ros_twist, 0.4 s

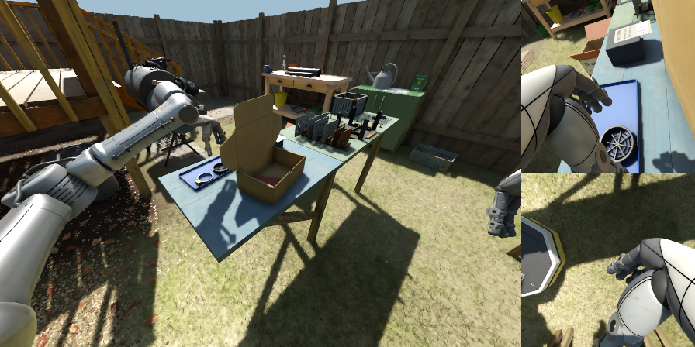R 340 -521 185, -79 16 -59, 60 2 -80, 104, tips 9 -10 133, 25 112 135, 7 113 135, -11 113 131. L 760 169 143, -6 -18 -98, -95 30 1, 83, tips 10 -1 134, 25 -100 136, 6 -101 135, -11 -102 131. Base. Head 0 36. Camera 142 -1 459, 81 0 -58, 0 -100 0

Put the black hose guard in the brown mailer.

right_twist: {linear: {x: 0.000, y: 0.000, z: 0.000}, angular: {x: 0.00, y: 0.00, z: 0.00}}
right_gripper: {position: 0.104}
right_thumb: {thumb_x: 0.000, thumb_y: 0.000, thumb_z: 0.000}
right_index: {index_x: 0.000, index_y: 0.000, index_z: 0.000}
right_middle: {middle_x: 0.000, middle_y: 0.000, middle_z: 0.000}
right_ring: {ring_x: 0.000, ring_y: 0.000, ring_z: 0.000}
left_twist: {linear: {x: 0.093, y: 0.015, z: -0.118}, angular: {x: -0.05, y: 0.02, z: 0.02}}
left_gripper: {position: 0.083}
left_thumb: {thumb_x: 0.000, thumb_y: 0.000, thumb_z: 0.000}
left_index: {index_x: 0.000, index_y: 0.000, index_z: 0.000}
left_middle: {middle_x: 0.000, middle_y: 0.000, middle_z: 0.000}
left_ring: {ring_x: 0.000, ring_y: 0.000, ring_z: 0.000}
cmd_vel: {linear: {x: 0.000, y: 0.000}, angular: {z: 0.000}}
head: {pan: 0.00, tilt: 0.00}
